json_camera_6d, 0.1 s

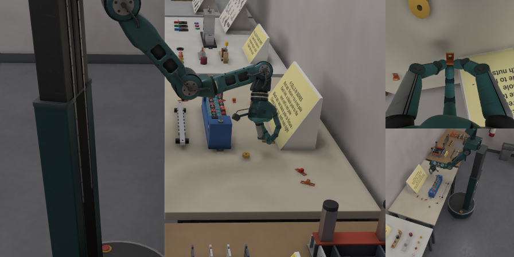R 276 33 1748, 35 80 49, 54 -60 59, 5, tips 0 -14 152, 13 8 152, -3 2 150. Base. Camera 856, 3 -90 -44
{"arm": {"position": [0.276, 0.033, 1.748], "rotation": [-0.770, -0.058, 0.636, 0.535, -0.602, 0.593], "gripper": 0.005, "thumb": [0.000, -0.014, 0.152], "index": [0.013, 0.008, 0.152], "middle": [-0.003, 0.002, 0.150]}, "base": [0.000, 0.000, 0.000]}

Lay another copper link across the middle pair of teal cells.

{"arm": {"position": [0.248, -0.007, 1.774], "rotation": [-0.929, 0.100, 0.357, 0.209, -0.655, 0.727], "gripper": 0.000, "thumb": [0.000, -0.006, 0.148], "index": [0.002, 0.001, 0.146], "middle": [0.004, -0.002, 0.145]}, "base": [0.000, 0.000, 0.000]}
